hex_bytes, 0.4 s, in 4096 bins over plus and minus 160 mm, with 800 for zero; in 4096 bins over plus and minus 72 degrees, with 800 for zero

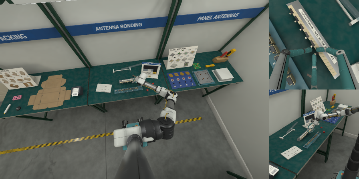R -15 1124 639, -37 88 29, 76 10 64, 15, tips 0 -14 199, 12 7 200, -12 7 199. Base. Camera 1161, 0 91 41, 100 0 0

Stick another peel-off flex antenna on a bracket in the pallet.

8157FB7F88137E1810EAF800800800800800800800800800800800800
